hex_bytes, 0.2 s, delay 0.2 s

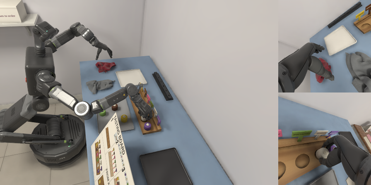R 101 895 793, 0 100 0, 88 0 -47, 34, tips 14 21 124, 24 70 126, 6 70 125, -10 41 61, -21 40 55. L -229 748 1264, 0 100 0, -92 0 -40, 96, tips 15 12 123, 21 -106 124, 4 -106 125, -13 -107 122, -28 -104 102. Base. Camera 1770, 5 66 75, 100 -7 0

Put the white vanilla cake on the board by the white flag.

80480081F800800800CDC800800800800800800800800800800800800800800800800800800800800800000800800800800800800800800800800800800800800800800800800
